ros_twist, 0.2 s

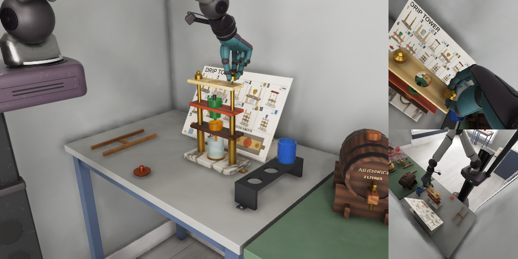R 561 -171 311, 0 0 -100, 97 22 0, 19, tips 14 28 124, 23 62 125, 6 62 125, -10 43 56, -22 42 51. Base. Camera -166 -886 526, 58 73 -36, 77 -64 -4

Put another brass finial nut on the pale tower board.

twist: {linear: {x: 0.000, y: 0.002, z: -0.022}, angular: {x: 0.00, y: 0.00, z: 0.00}}
gripper: {position: 0.004}
thumb: {thumb_x: 0.000, thumb_y: 0.000, thumb_z: 0.000}
index: {index_x: 0.000, index_y: 0.000, index_z: 0.000}
middle: {middle_x: 0.000, middle_y: 0.000, middle_z: 0.000}
ring: {ring_x: 0.000, ring_y: 0.000, ring_z: 0.000}
little: {little_x: 0.000, little_y: 0.000, little_z: 0.000}
cmd_vel: {linear: {x: 0.000, y: 0.000}, angular: {z: 0.00}}
